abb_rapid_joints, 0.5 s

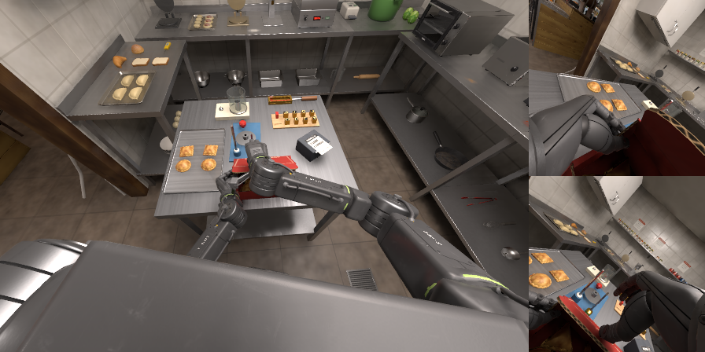R joints 48 12 -79 109 -5 -76 67, 479 115 239, 38 15 -91, 85 34 41, 50, tips 12 9 105, 18 71 105, 3 71 105, -10 71 102, -23 73 92. L joints -15 9 -21 111 -59 -53 156, 471 193 140, 92 -21 -32, -17 -97 17, 6, tips 12 -26 106, 18 -44 106, 3 -46 105, -11 -45 102, -24 -41 92. Torso joints 935. Base. Head 9 58. Camera 120 12 711, 53 9 -85, 16 -99 0
T_ROB_R: MoveAbsJ [48.4,11.7,-79.0,108.5,-4.6,-76.3,67.2], vmax, fine, tool0;
T_ROB_R: g_MoveTo 49.6;
T_ROB_R: Set_thumb [12.5,8.7,104.7];
T_ROB_R: Set_index [17.7,70.8,105.5];
T_ROB_R: Set_middle [2.9,71.1,104.8];
T_ROB_R: Set_ring [-10.1,71.4,102.4];
T_ROB_R: Set_little [-23.0,73.4,91.6];
T_ROB_L: MoveAbsJ [-15.3,8.6,-20.9,110.6,-58.8,-53.5,155.8], vmax, fine, tool0;
T_ROB_L: g_MoveTo 6.4;
T_ROB_L: Set_thumb [12.5,-26.0,105.9];
T_ROB_L: Set_index [18.0,-43.8,105.9];
T_ROB_L: Set_middle [2.9,-46.1,105.4];
T_ROB_L: Set_ring [-10.6,-45.2,102.1];
T_ROB_L: Set_little [-24.1,-41.4,91.9];
Set_torso [935.2];
Set_base [0.0,0.0,0.0];
Set_head [9.3,57.7];

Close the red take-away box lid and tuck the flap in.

T_ROB_R: MoveAbsJ [48.3,11.7,-79.1,108.8,-4.8,-76.5,67.3], vmax, fine, tool0;
T_ROB_R: g_MoveTo 52.3;
T_ROB_R: Set_thumb [12.4,5.8,103.7];
T_ROB_R: Set_index [18.1,70.9,105.6];
T_ROB_R: Set_ring [-10.1,71.6,102.4];
T_ROB_R: Set_little [-22.9,73.0,91.3];
T_ROB_L: MoveAbsJ [-20.9,10.1,-20.6,117.0,-59.1,-54.0,155.2], vmax, fine, tool0;
T_ROB_L: g_MoveTo 25.5;
T_ROB_L: Set_thumb [12.4,-21.0,103.9];
T_ROB_L: Set_index [17.9,-61.1,104.0];
T_ROB_L: Set_middle [2.9,-56.0,104.9];
T_ROB_L: Set_ring [-10.6,-56.1,102.1];
T_ROB_L: Set_little [-24.0,-57.1,91.9];
